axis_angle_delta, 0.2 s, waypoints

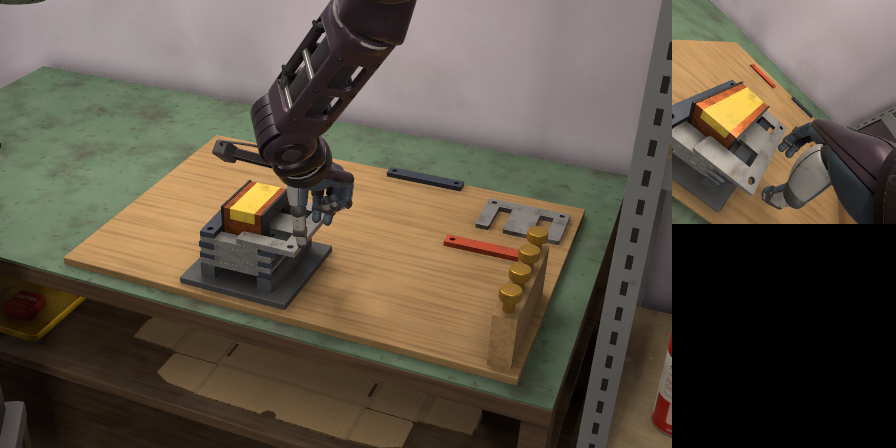R 238 -436 109, 0 0 -100, 85 -53 0, 46, tips 12 10 104, 20 68 105, 5 69 105, -8 34 55, -18 33 50. Base. Camera -742 -303 700, 85 -14 -51, -16 -99 1

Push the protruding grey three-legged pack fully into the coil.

position: -1.1 -0.7 -1.4; rotation: -0.05 0.71 -0.70 0.1; gripper: 4.6; thumb: 0.0 -0.1 0.0; index: 0.1 0.1 0.1; middle: 0.0 0.0 0.0; ring: 0.0 0.0 0.1; little: 0.0 0.0 0.0
base: 0.0 0.0 0.0
